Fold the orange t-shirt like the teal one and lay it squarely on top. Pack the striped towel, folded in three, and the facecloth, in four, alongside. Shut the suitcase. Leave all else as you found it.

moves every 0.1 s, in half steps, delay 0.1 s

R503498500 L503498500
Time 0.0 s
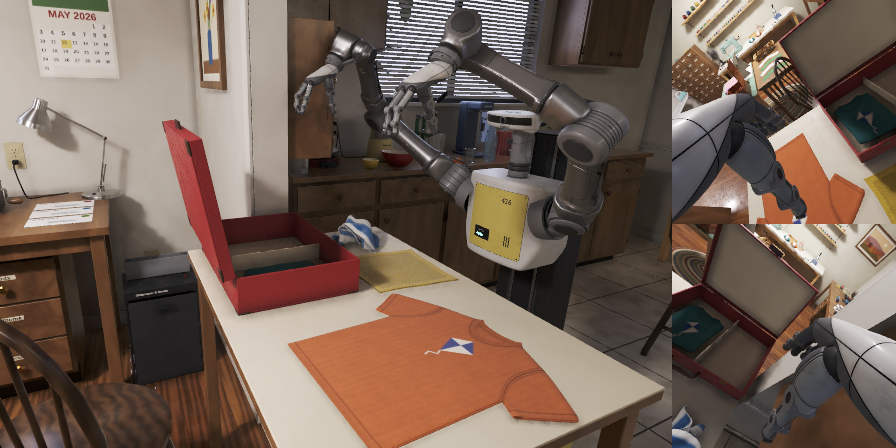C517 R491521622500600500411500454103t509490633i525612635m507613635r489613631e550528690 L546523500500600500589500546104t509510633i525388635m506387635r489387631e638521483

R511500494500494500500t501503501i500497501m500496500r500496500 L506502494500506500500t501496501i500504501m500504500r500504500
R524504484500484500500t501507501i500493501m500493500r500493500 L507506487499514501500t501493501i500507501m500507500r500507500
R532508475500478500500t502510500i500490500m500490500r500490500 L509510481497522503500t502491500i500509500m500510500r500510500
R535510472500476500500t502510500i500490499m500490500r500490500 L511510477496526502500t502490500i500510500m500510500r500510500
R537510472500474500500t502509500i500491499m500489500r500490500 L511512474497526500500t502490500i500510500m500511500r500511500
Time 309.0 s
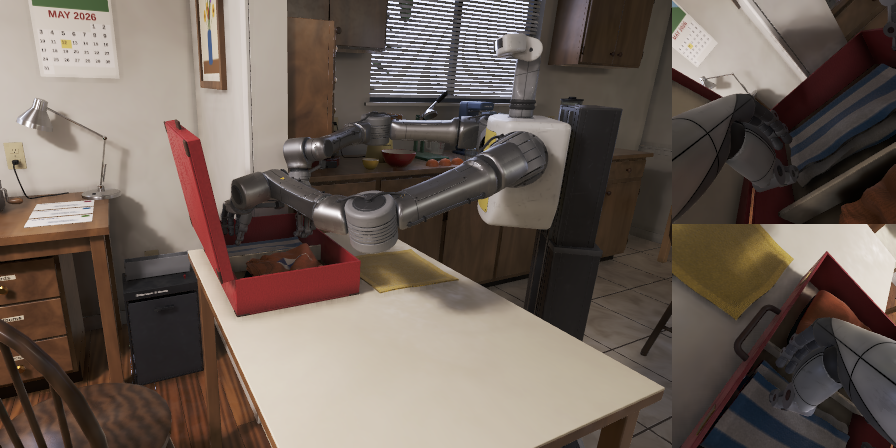C517 R482604573479592533537538416032t515527634i525575635m506575635r489575631e541535637 L437604551481596520539526412032t515473634i525425635m506425635r488425632e525565465

R518446498486508495500e505484521 L521444498493508496500
R518454501487510493500e506480520 L521452501490510496500
R520458502487510493500 L521454504491510497500
R520460505487510496500 L521462504493510496500
R521462504489510497500 L520462505493510496500
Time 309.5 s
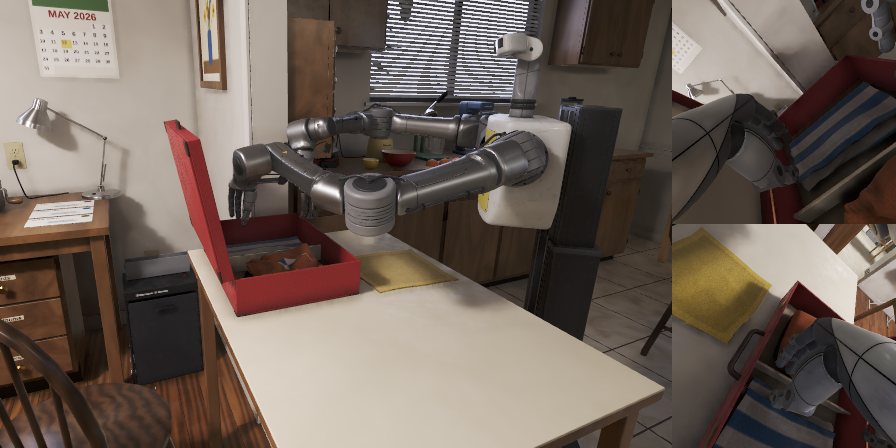C517 R486591572487597522532525408032t515527634i525575635m506575635r489575631e543529645 L442590549485598514532518407032t515473634i525425635m506425635r488425632e523556463

R520468505490508496500 L521466507491508497500
R519472507490508496500 L520468505493508499500
R519474507491508497500 L519474507494508497500
R516480507494506497500 L516480507496506499500
R510490504 L510488504
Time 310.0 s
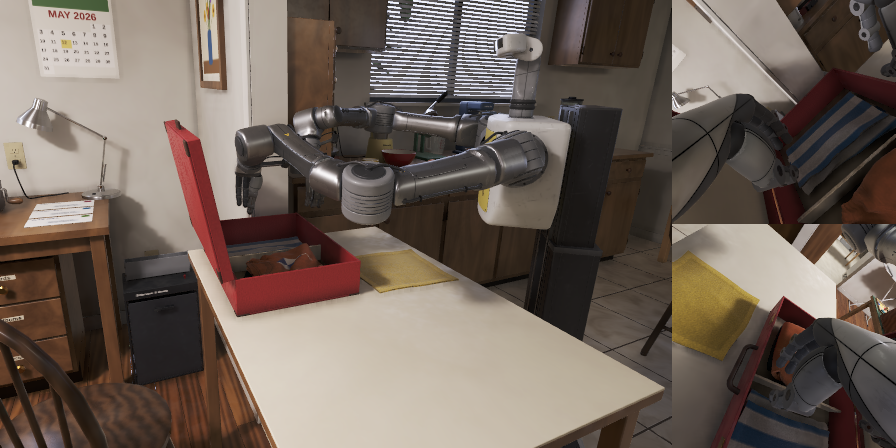C517 R491582573491599514525516404032t515527634i525575635m506575635r489575631e546527653 L447582550489599509525512404032t515473634i525425635m506425635r488425632e522550464

hold
hold
hold
hold
hold
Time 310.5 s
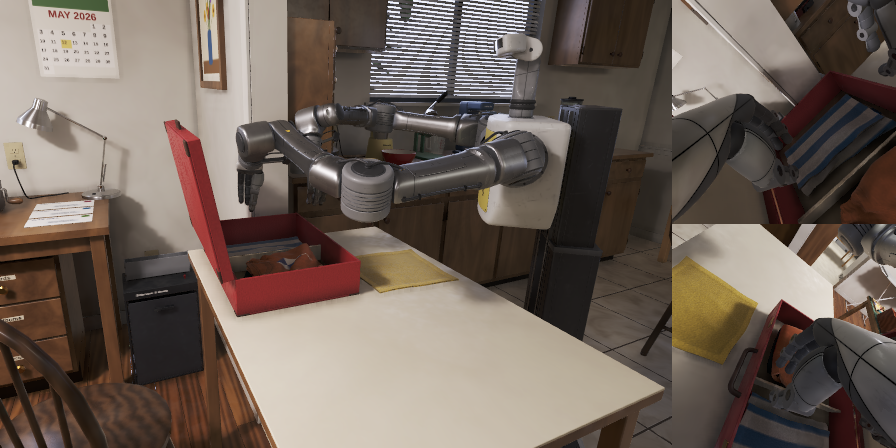C517 R492581573492599513524514404032t515527634i525575635m506575635r489575631e546527654 L448581551489599508524511403032t515473634i525425635m506425635r488425632e521549465

L503498503
hold
L503498503
L503498503
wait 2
B495497503
B485491511
B473484520
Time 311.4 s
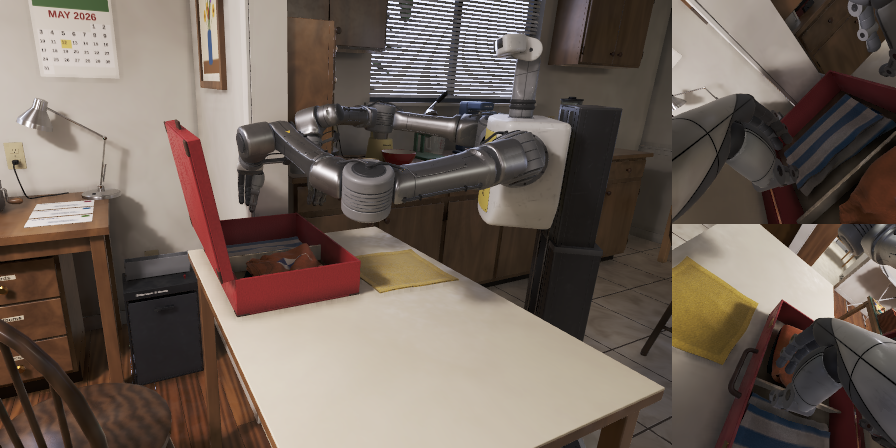C517 R493582572492599513524514404032t515527634i525575635m506575635r489575631e547527654 L448582550489599508524511404032t515473634i525425635m506425635r488425632e522549465

R511490503499500501500 B462477527
B454472532
B449469536
B447468538
B449469537
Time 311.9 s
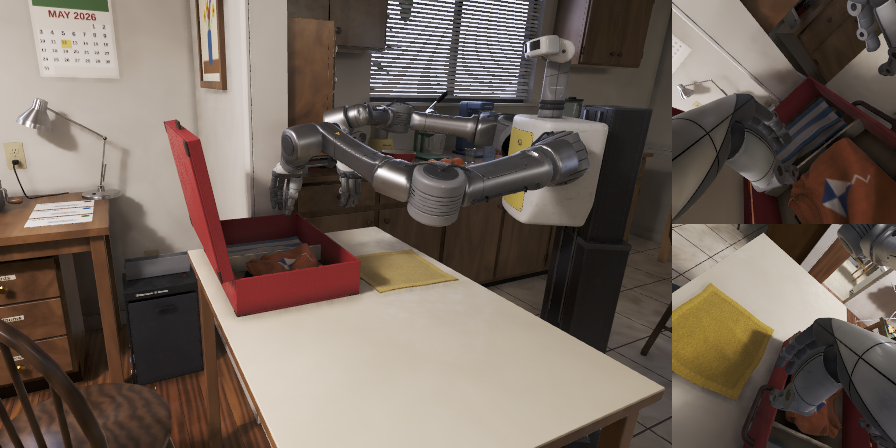C517 R518581564490599511535514407032t515527634i525575635m506575635r489575631e560527652 L476581537488599507535511407032t515473634i525425635m506425635r488425632e555549460

B454472533
R501500501 B462477527
B471483521
B484491512
hold
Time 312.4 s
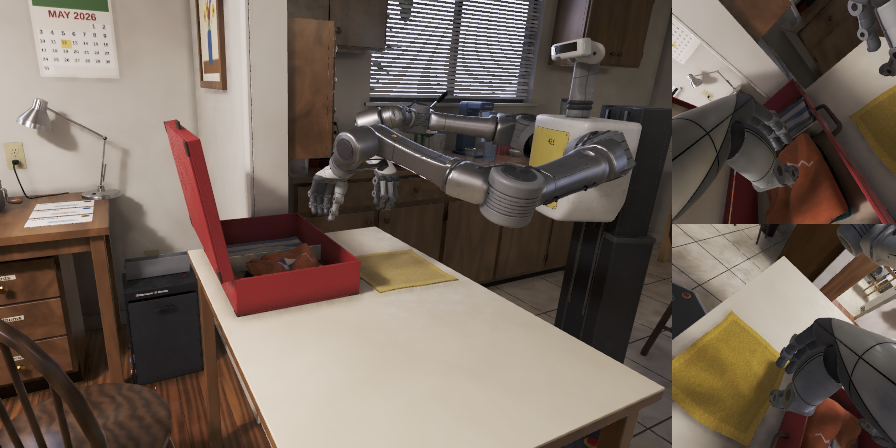C517 R540581559489599510544514411032t515527634i525575635m506575635r489575631e575527650 L502581528487599505544511411032t515473634i525425635m506425635r488425632e591549460

hold
hold
hold
hold
hold
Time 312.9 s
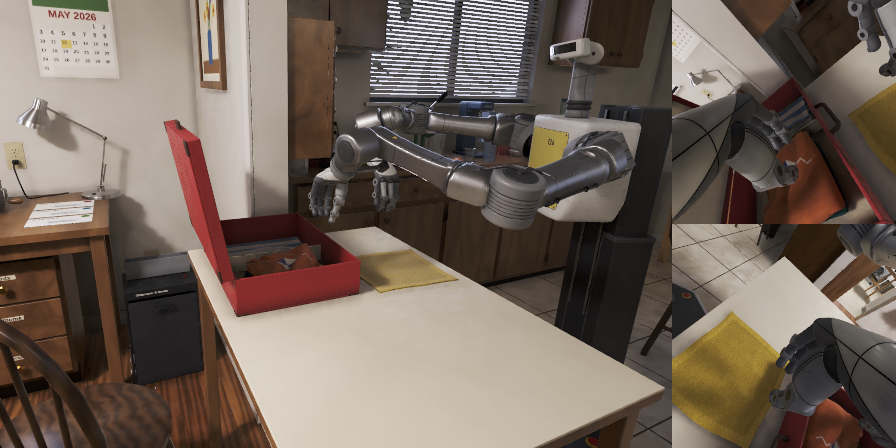C517 R540581558489599510545514412032t515527634i525575635m506575635r489575631e575527650 L501581527487599505544511411032t515473634i525425635m506425635r488425632e593549460

hold
hold
hold
hold
R521498495t500498500i500502501m500502500r500502500 L520496497t500502500i500498500m500499500r500498500
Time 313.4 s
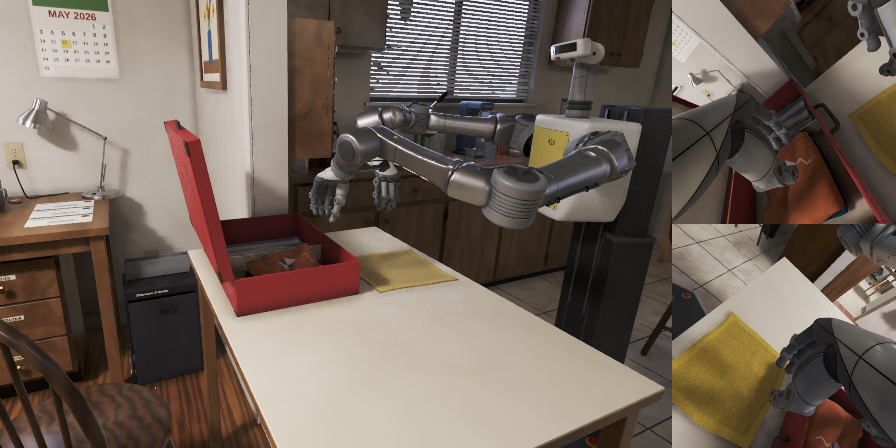C517 R540581558489599510545514412032t515527634i525575635m506575635r489575631e575527650 L502581527487599505545511411032t515473634i525425635m506425635r488425632e593549460

R536500488499502499500 L537498491500502497500m500498500
R545502482497504497500i500501500 L546502486500504497500r500498500
R548502482 L548502485500504497500
R550506479498502496500 L549506486500504494500
R553510479498504496500 L551508485501504493500
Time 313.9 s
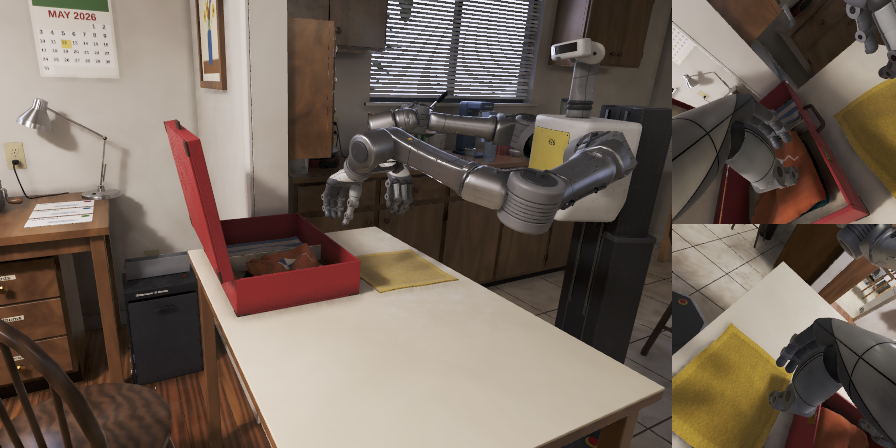C517 R550582554491599509543512411035t514525634i525576635m506577636r489577631e576527651 L511582524489599506543510410036t514475634i525423635m507423635r488423632e598550453

R555514477498504496500e500502497 L552510486500504494500
R556516479497504497500 L552512486500504494500
R556516479497504497500 L551514487500504494500
R556520479497504494500 L549518489500506494500
R555524480497504494500 L546520492500506494500
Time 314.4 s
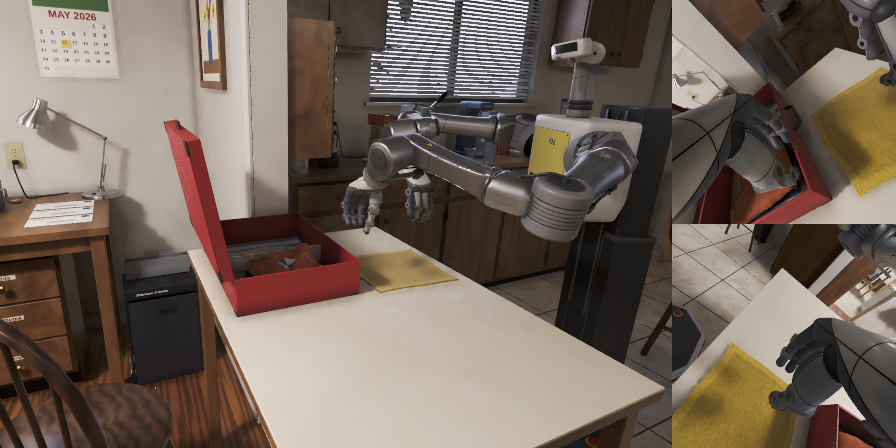C517 R564586548494600508540510409035t514525634i525577635m506577636r489577631e575528650 L525586520494600506540508409036t514475634i525423635m507423635r488423632e606550445

R552526480496504496500 L542520493500504494500
R550526482 L541526495
R548530485e498512490 L540532496
R545534485497500497500 L538536498e522508485
R541538486 L534542499499500499500
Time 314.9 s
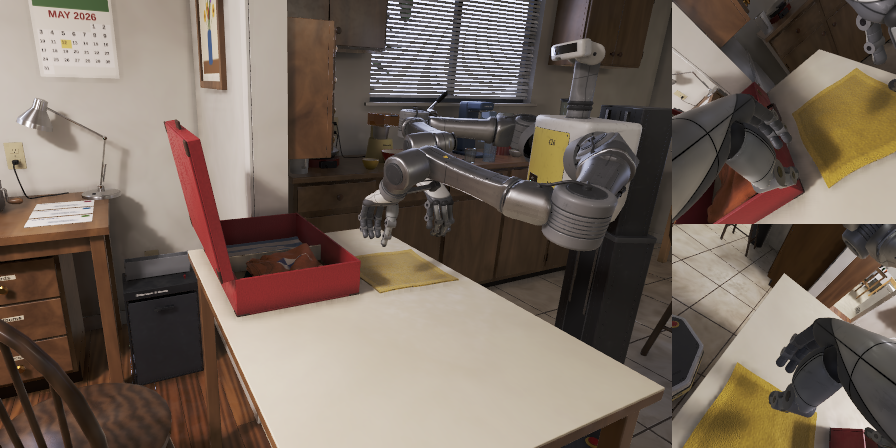C517 R577594542497600506538507408035t514525634i525577635m506577636r489577631e575532648 L536594518497600506538507408036t514475634i525423635m507423635r488423632e614553440

R536542488 L528544499
R534546491497500500500 L527548501
R531544491 L524546501
R528544494497500500500 L520544502
R525540494 L517542502499500499500
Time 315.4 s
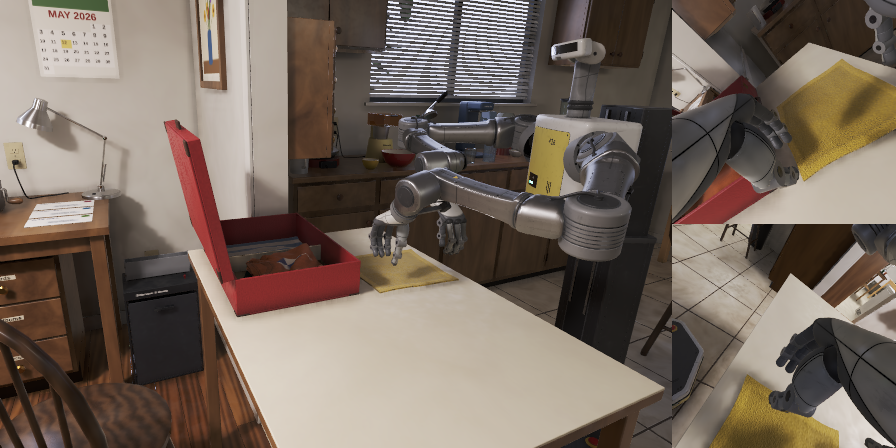C517 R586606539498600504538505408035t514525634i525577635m506577636r489577631e574539645 L542606517497600506538506408036t514475634i525423635m507423635r488423632e620556437

R521534495497500500500 L514538502
R513520498 L507520504
L504506504
L503498503
R501498501
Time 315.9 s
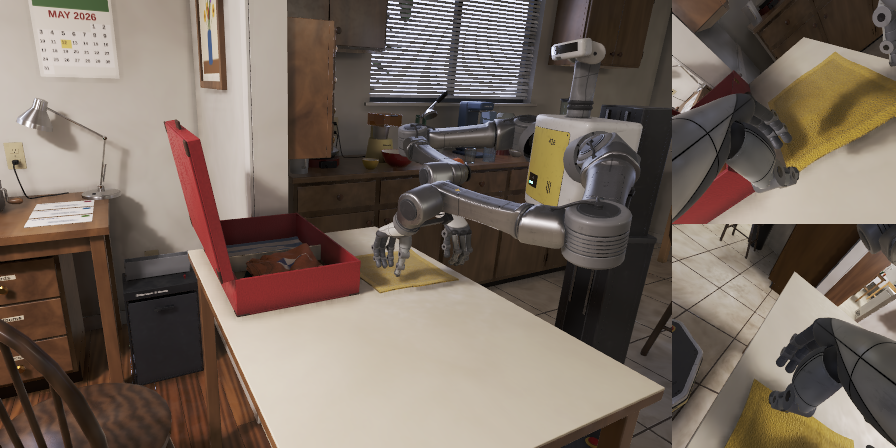C517 R589612537498600503538504408035t514525634i525577635m506577636r489577631e575545644 L544613518498600505538505408036t514475634i525423635m507423635r488423632e621560437

hold
hold
L500498500
hold
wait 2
R501506501 L500504503
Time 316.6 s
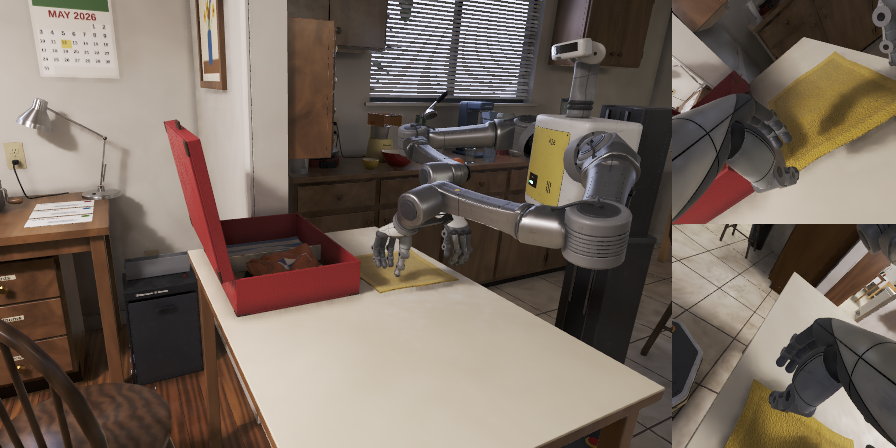C517 R589612537498600503538503408035t514525634i525577635m506577636r489577631e575545644 L544613517498600505538505408036t514475634i525423635m507423635r488423632e621560437

R501514499499500499500 L497512503
R501520499 L496518504501500501500
R501520499 L497520506
R501522499 L497522506
R500526500497500500500 L499524504501500501500
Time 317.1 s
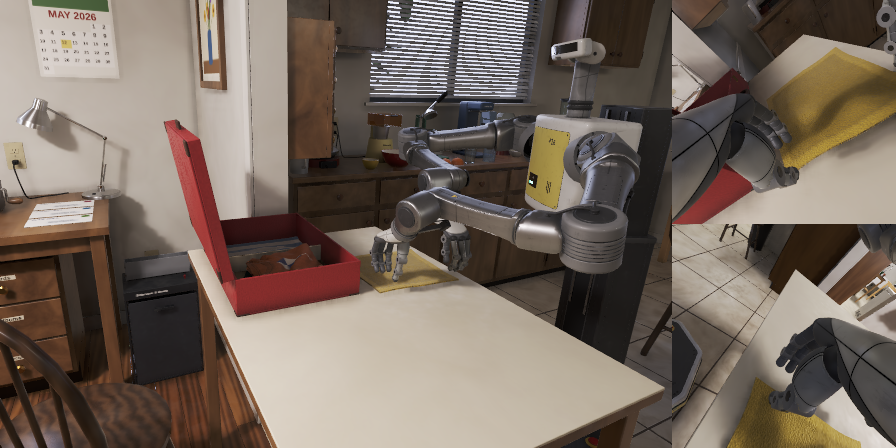C517 R589617536499600503538503408035t514525634i525577635m506577636r489577631e575548644 L543617518498600506538506408036t514475634i525423635m507423635r488423632e621562437

R501526501 L500526503
R501524501 L501526501
R501524501 L501524501
R501524501 L501520501
R503520503 L501518501
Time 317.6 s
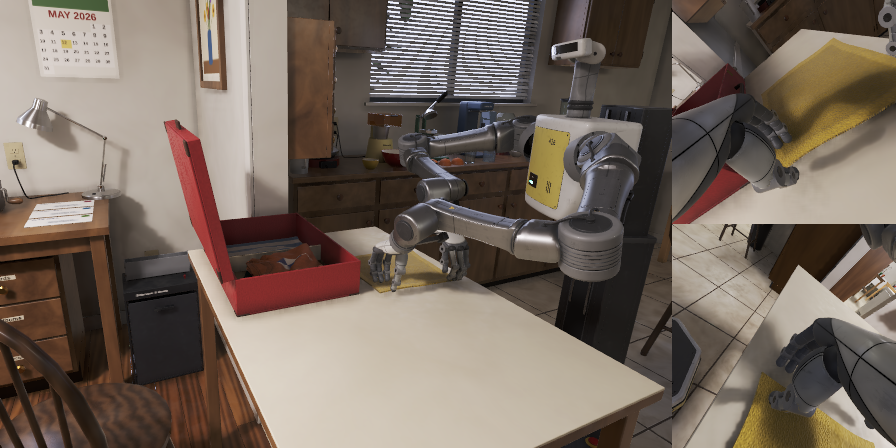C517 R588624536499600502538502407035t514525634i525577635m506577636r489577631e576554644 L543624518498600506538507408036t514475634i525423635m507423635r488423632e621566439

R503516503 L501516501
hold
L503504503
hold
hold
R502502504t500501500i500499500m500498500r500499500 L502504504t500499500i500501500m500502500r500502500
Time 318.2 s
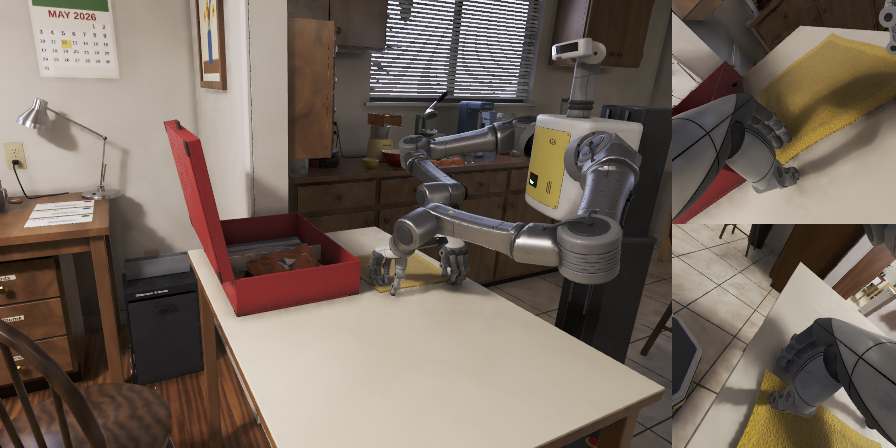C517 R589627536499600502538502408036t514525634i525577635m506577636r489577631e576556643 L542626518497600506538507408036t514475634i525423635m507423635r488423632e621568439

R500502506t501504500i500496500m500495500r500496500 L500504506t501495500i500504500m500505500r500506500
R499502507m500495500 L500504506t501495500i500504500
R500502508t501504500i500496500m500494499r500496500 L500504508i500504500m500505500r500506500
R500502508i500496500m500495499r500496500 L500504508t501495500i500504500m500505500r500506500
R500502508t500503500i500496500m500495500r500496500 L500504508t501495500i500504500m500505500r500506500
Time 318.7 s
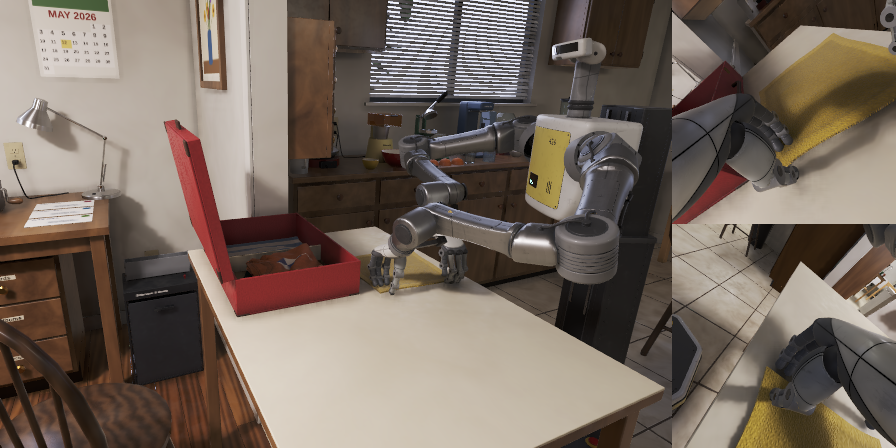C517 R588627537499600502538502408025t515529634i525572635m506570635r489573631e576556644 L542626519497600506538506408029t515474634i525428635m506429635r488430632e620568440

R500502508i500496500m500496500r500496500 L500504508t501495500i500504500m500505500r500506500
R500502508t500502500i500496500m500496500r500496500 L499504510t501494500i500504500m500505500r500506500
R500502508t500502501i500496500m500495500r500496500 L499504510t501494500i500504500m500505500r500506500
R500502508i500495500r500496500 L499504510t501493500i500504500m500505500r500506500
R500502508t500501501i500495500m500496500r500496500 L500504508t501493500i500504501m500505500r500506500
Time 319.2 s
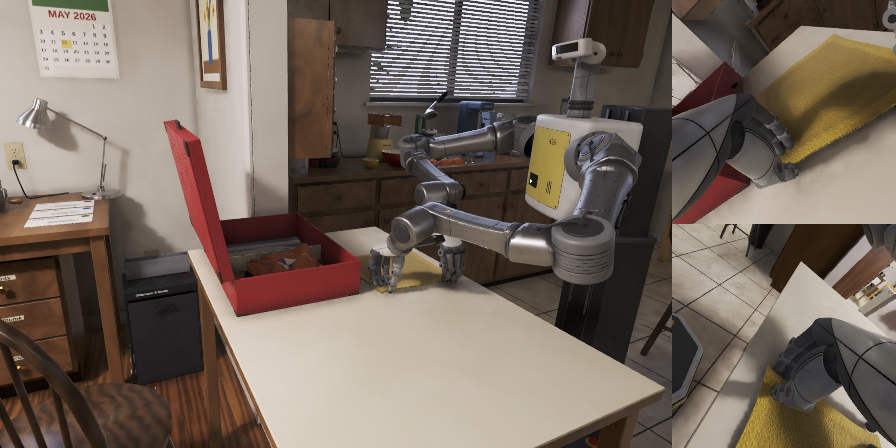C517 R587627539499600502538502408013t516535634i525566635m506563635r489566631e576555646 L541626521497600506538506408018t515470635i525435635m507436635r488440632e619569441

R500502508t500502501i500495500m500495500r500496500 L500504508t501492499i500504500m500505500r500506499
R500502508t500502501i500495500m500495500r500495500 L500504508t501492499i500505500m500506500r500506499
R500502508t500503501i500495500m500495500r500495500 L499504507t501492500i500506500m500506500
R502504507t500503501i500494500m500495500r500495500 Lt501494500m500505500
Rt501504500i500494499m500494499r500495500 Lt501492500i500505500m500506500
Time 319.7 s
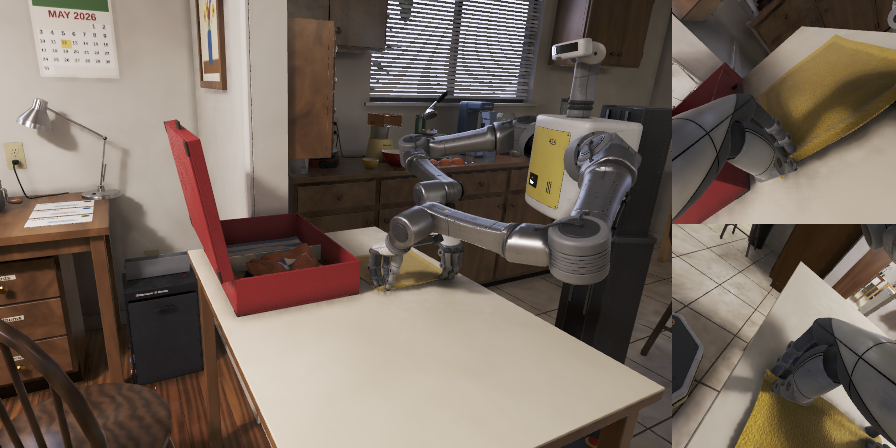C517 R587626540499600501538502408002t517540634i525559636m506558636r489559631e577555647 L541626522497600506538507408004t516463636i525443636m507444636r488448631e618570442

Rt501506500i499493499m500493499r500495500 Lt501493498i500503499m500502499
Rt501507498m500496498r500495500 Lt502481494i498509497m499506497
Rt502520493i497487496m499492496 Lt504469488i496515494m499510495
Rt504532486i495481492m499488493 Lt505462483i495518492m499513494
Rt504535484i495479491m499487493 Lt505462483
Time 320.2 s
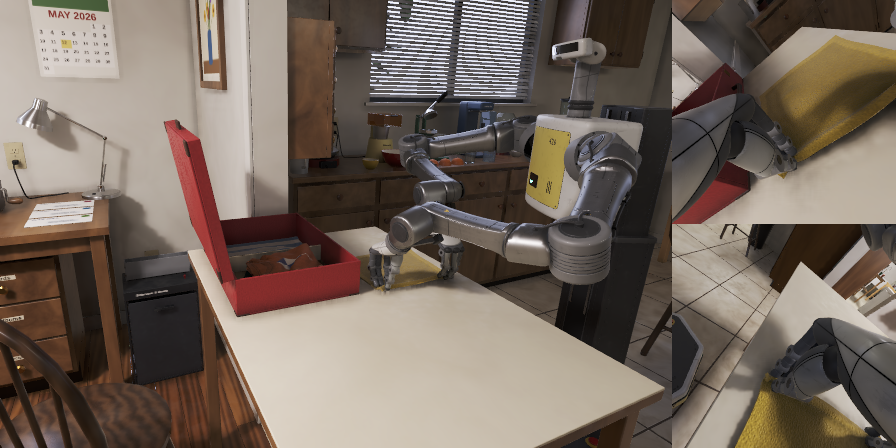C517 R587626540499600501538502408000t517541635i526555636m507556637r489552631e577555647 L541626522497600506538507408000t516462636i524447635m507445636r488448631e618570442

Rt504534484i494481491 Lt505462483i496517492
Rt504534484m498487493 Lt505462483
R502500504t504534484 L503500503t505462483
R502492507499500499500t504533484i496481491 L500492506499500499500t505462483m497514493
R499482510497500497500t504533484 L499482510496500499500t505462483
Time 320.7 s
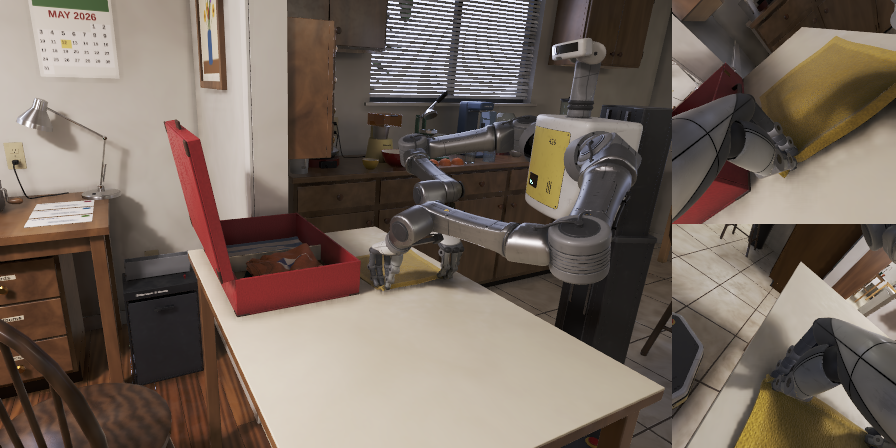C517 R587626541499600501538502408000t517543635i524555636m506556637r489552631e576555647 L541626523497600506538507408000t517461636i526448635m509444637r488448631e618570442

R499472513496500499500t504533484e499480516 L497472511493500499500t505463483
R500468514496500499500t504533484 L499468513494500497500t505463483
R500468511496500499500t504533484 L499466513496500499500t505463483
R499472510t504533484 L499470510496500499500t505463483
R500476508497500497500t504533484 L497476509496500499500t505463483
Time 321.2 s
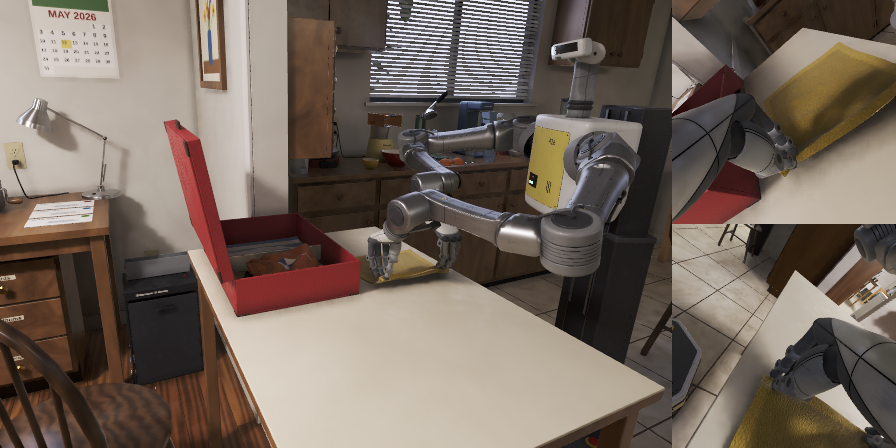C517 R586619543500600498538498408000t517543635i526554636m506555636r489552631e577551652 L540619525499600502538502408000t517460636i526447635m510444637r488448631e615566443

R502484507t504533485 L500486506t505463483
Rt504533485 L500492503t505463483
Rt504533484 Lt505463483
Rt504533484 Lt505463483
Rt504533484 L501498501t505463483
R499494507497500500500t504533484 L499492507497500500500t505463483
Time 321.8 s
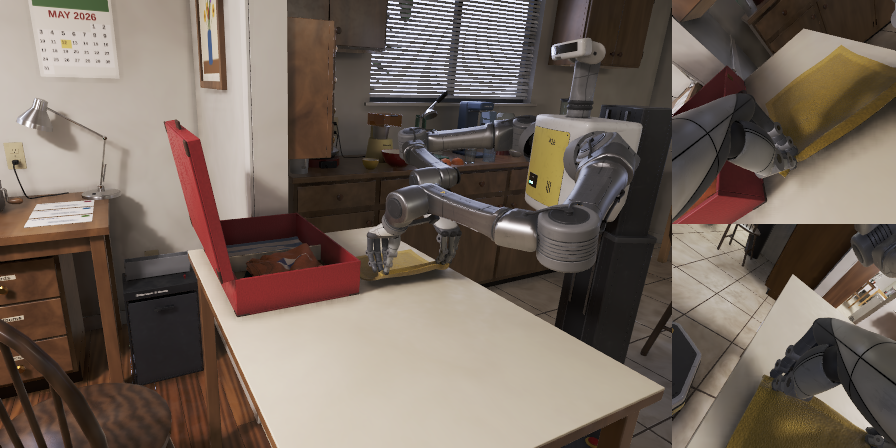C517 R586616544502600497538496408000t517543635i526554636m506555636r489552631e577549653 L540617526500600500538500408000t517460636i526447635m510444637r488448631e613565444

R498486514t504533484 L496486513496500499500t505463483
R496482518496500499500t504533484 L496480518493500499500t505463483
R493480521494500497500t504533484 L495478520491500497500t505463483
R494480524494500497500t504533484 L493480521491500497500t505463483
R492480526494500497500t504533484 L491482524493500496500t505463483
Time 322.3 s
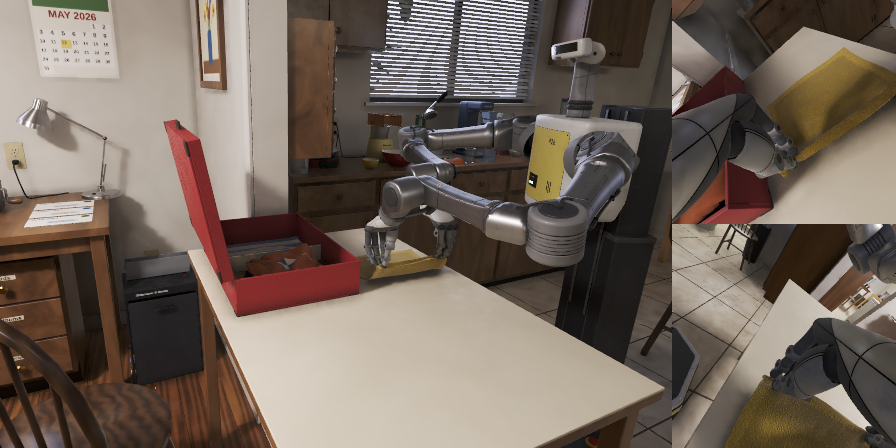C517 R584613547503600493538493408000t517543635i526554636m506555636r489552631e578548658 L538613529502600495538495408000t517460636i526447635m510444637r488448631e609563446

R492484528493500496500t504533484 L491482527493500496500t505463483
R491488530491500497500t504533484 L491484530490500496500t505463483
R490490534490500496500t504533484 L488488533489500497500t505463483
R487490537490502496500t504533484 L485490536487500496500t505463483
R485492539489500495500t504533484 L484490540487502496500t505463483
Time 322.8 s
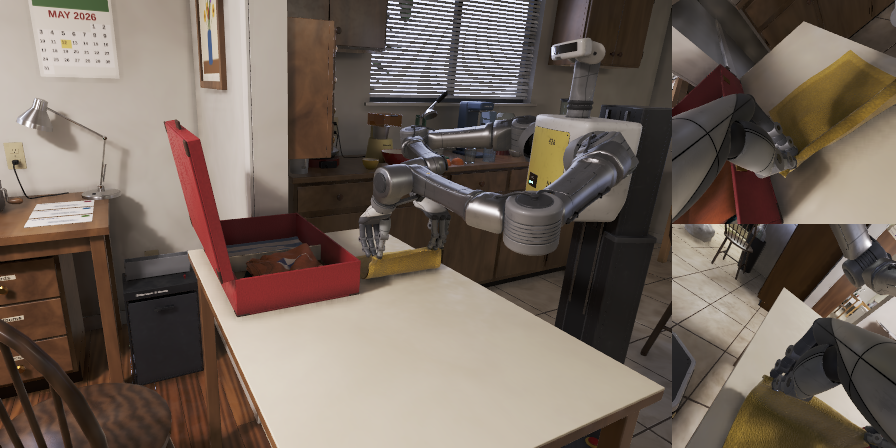C517 R581609555506599485538484409000t517543635i526554636m506555636r489552631e581548668 L535609536505599487538486409000t517460636i526447635m510444637r488448631e601561454

R486494541489500495500t504533484 L486490541487502496500t505463484
R484494543489500495500t504533484 L486492541487500496500t505463484
R484496543490500496500t504533484e521514536 L484496543487500496500t505463483
R486502541490500496500t504533484 L484500543487500496500t505463483i494518491e459488560
R484506543490500496500t504533484 L483504541489500495500t505463483e462488560
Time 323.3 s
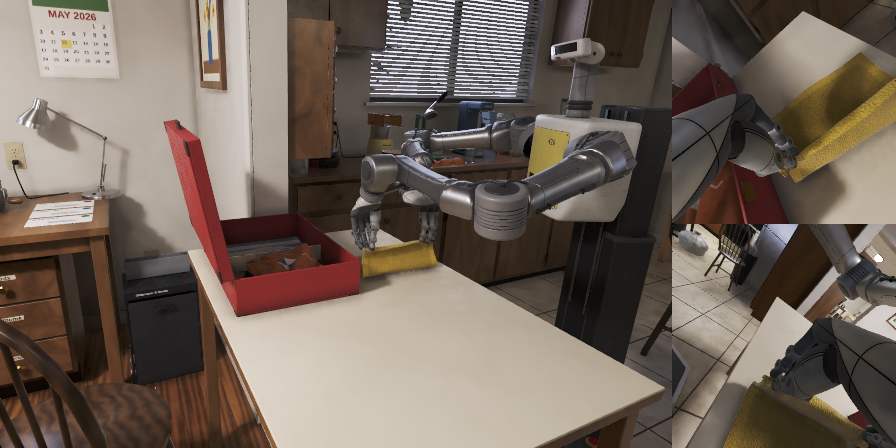C517 R576608565509596475537474411000t517543635i526554636m506555636r489552631e587552680 L531608546510596475536474411000t517459636i526447635m510444638r488448631e590558467

R484510543491500495500t504533484 L483508541489500495500t505463483
R486514541491500495500t504533484 L484512543487500496500t505463483
R486516541490500496500t504533484 L485514539487500496500t505463483
R488516539490500496500t504533484 L487516537487500496500t505463483
R488516533493500496500t504533484 L488516533489500497500t505463483
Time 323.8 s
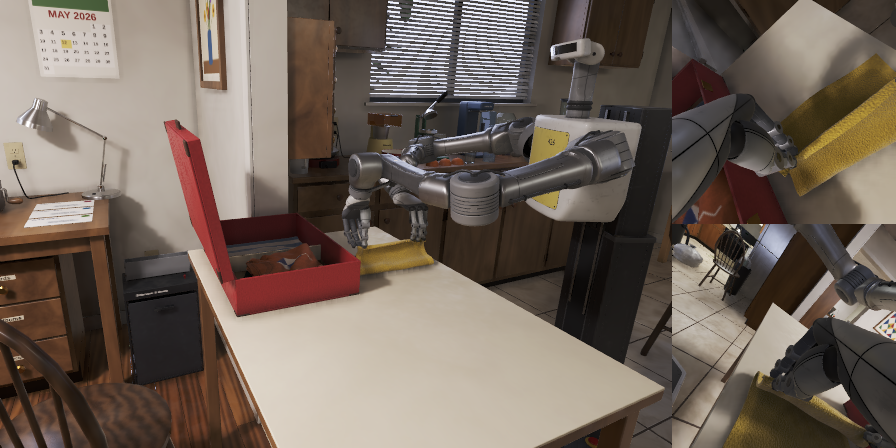C517 R572611576513593466535464414000t517543635i526554636m506555636r489552631e594559688 L526611557515592465535461415000t517459636i526447635m510444638r488448631e581556483

R489518529493500496500t504533484 L489516529490500499500t505463483
R491518527494500497500t504533484 L491518524491500497500t505463483
R491518524494500497500t504533484 L491518524491500497500t505463483
R493518521t504533484e509514503 L492518523493500499500t505463483
R495520520496500499500t504533484e507514501 L495518520493500499500t505463483
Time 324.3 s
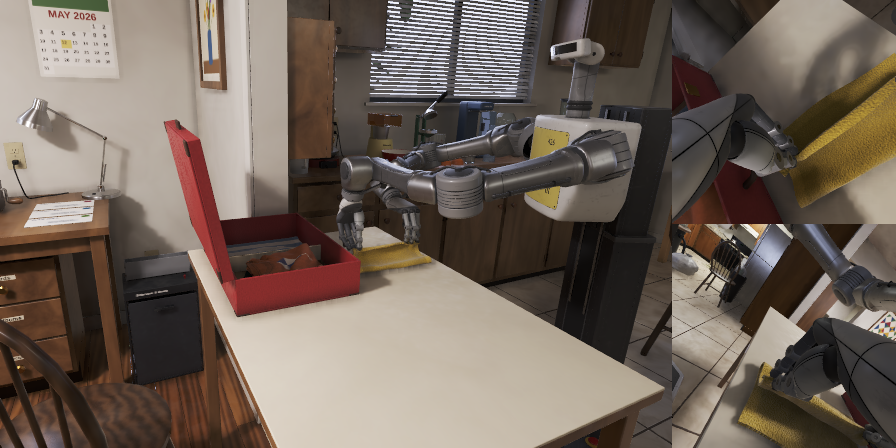C517 R569616583516590460534457416000t517543635i526554636m506555636r489552631e599566692 L523616564518588456534453419000t517459636i526447635m510444638r488448631e577557497

R498520517496500499500t504533484 L496518516494500497500t505463483
R496518516496500499500t504533484 L495518514496500499500t505463483
R495516511497500497500t504533484 L496518513496502499500t505463483
R497516511497500497500t504533484 L497518509496502499500t505464483
R500510506t504533484 L500512506497500500500t505464483
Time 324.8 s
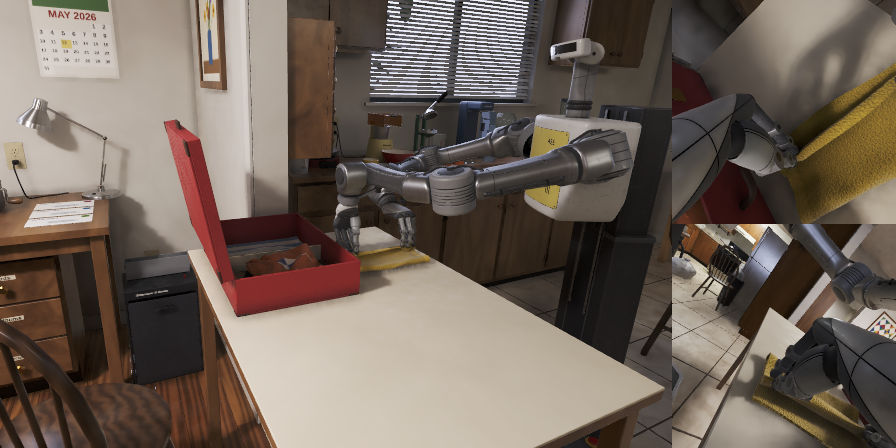C517 R567622588518589457533453418000t517543635i526554636m506555636r489552631e601570693 L522622569520585452532448421000t517459636i526447635m510444638r488448631e576558506

Rt504533484 Lt505464483
Rt504533484 L501498499t505464483
Rt504533484 Lt505464483
Rt504533484 Lt505464483
Rt503526488i495486494m500493495r500503500 Lt504470487i495513494m496510494r500497501
Rt500506496i499505500m501506499r500511501 Lt501490495i499498499m497498497r500488501
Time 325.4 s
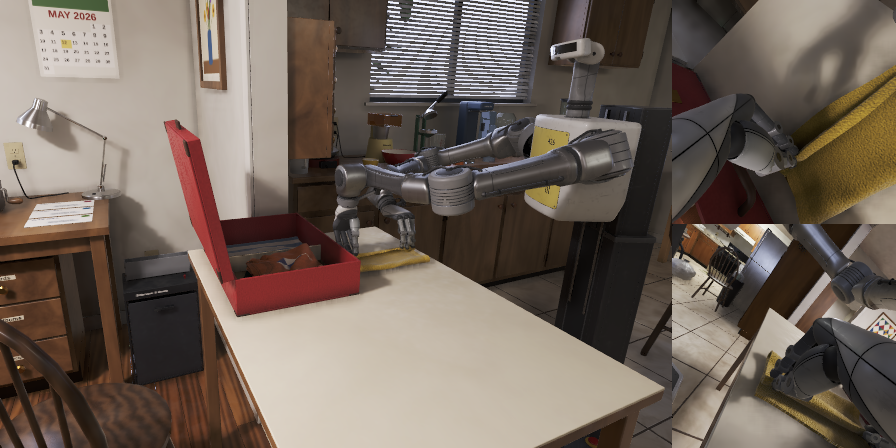C517 R567622588518588456533453418000t517543635i526554636m506555636r489552631e602571693 L521623569520585451532447422000t517459636i526447635m510444638r488448631e576559508

Rt497486499i500516500m501516499r500525502 Lt498510499i501484500m499486498r500483501
Rt497480500i500516499m500520499r500519501 Lt497517500i501482500m499486500r500482500
Rt496479501i499517499m500517500r500509499 Lt497519500i499483499m499485500
Rt498491500i500510499m500508500r500504498 Lt499509500i499492500m499493500
Ri500504500m500501500 Lt500502500i500498500r500498500
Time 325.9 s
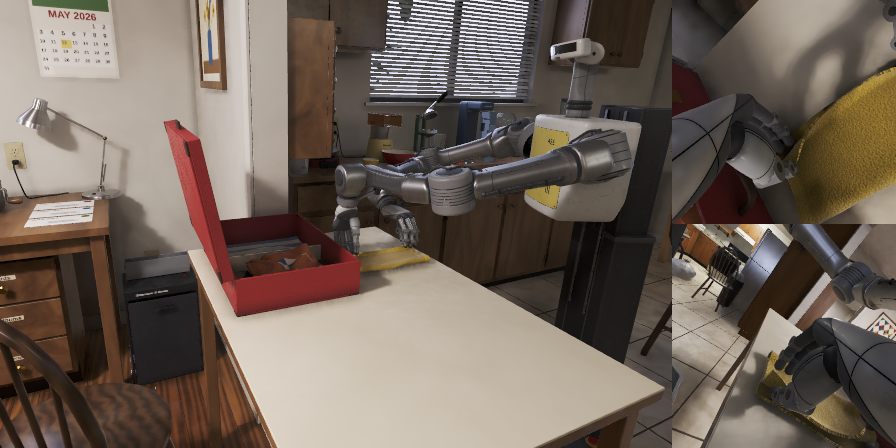C517 R567622588518588456533453418031t515526634i525573635m506575635r489574633e602571693 L521623569520585451532447422027t515471634i525428635m506429636r488428632e576559508

Rt500501500m500499500 Lt500499500
Li500501500
hold
R500496503 L501496501
R497494506 L499492504
R497490509 L497488509
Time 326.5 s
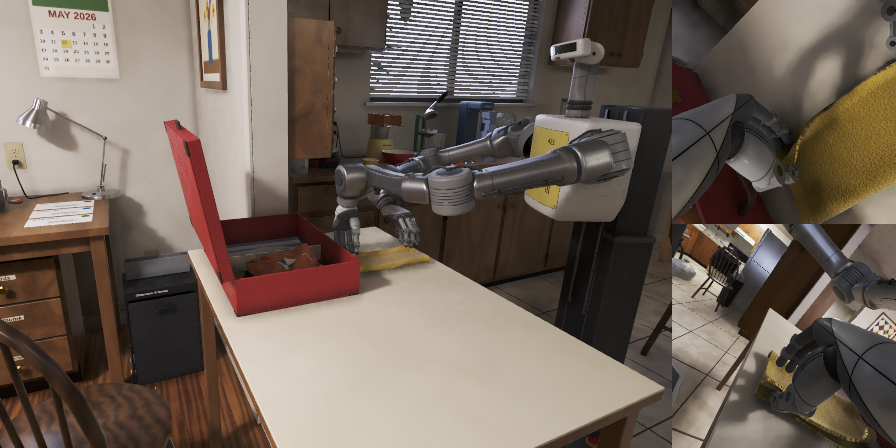C517 R567622589518588456533453418036t514524634i525577635m506577635r489577631e602571693 L521623569520585451532447421031t515473634i525426635m506426635r488426632e576558508

R497486509 L497486509
R496478507503500503500 L497480509501500501500
R496472507506500503500 L496472510506500503500
R496464510507500501500 L496466510507500504500
R496460510507500501500e492466506 L497462509506500503500
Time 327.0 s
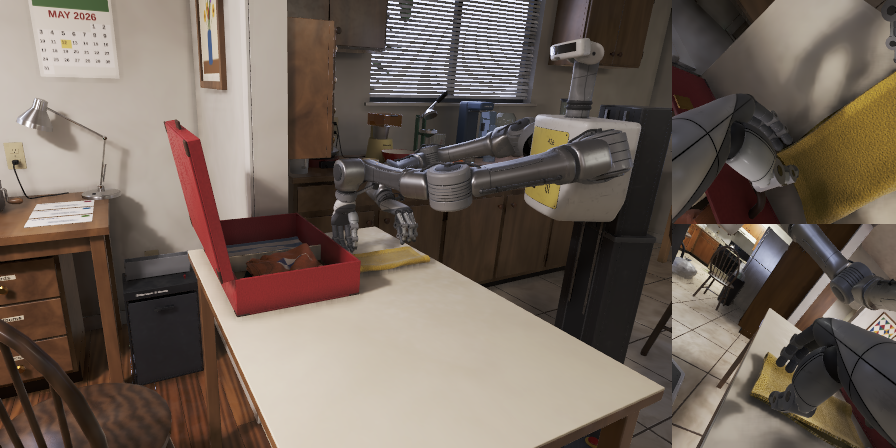C517 R565618591517589458534455417036t514525634i525577635m506577635r489577631e602568695 L520618572519586452533449421031t515473634i525426635m506426635r488426632e575556511

R497464506507504501500e492464506 L499460504507500501500
R500470500510508501500 L501460499509500503500
R503474497510516498500 L505460491510500504500
R506474494511522497500 L512458484511500505500
R506476494511526497500 L518456478511500505500
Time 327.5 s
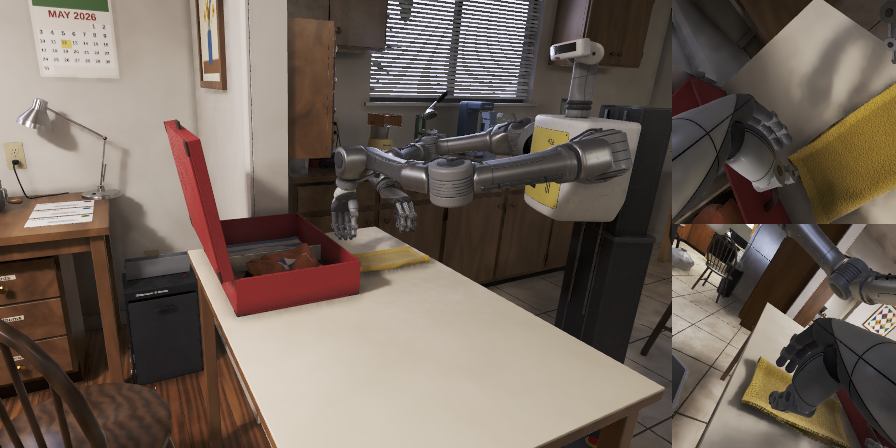C517 R564610593514592464528461412036t514525634i525577635m506577635r489577631e601559698 L519609573517590459534455417031t515473634i525426635m506426635r488426632e575553506

R505478491513526495500 L522456471510500504500e507488449
R507482490513526495500 L525460465511500503500e510486443
R507484490513526495500 L526462461511500503500e515494440
R507486487513526495500 L527464460511500503500e518498440
R507488487513528495500 L529468458510500504500
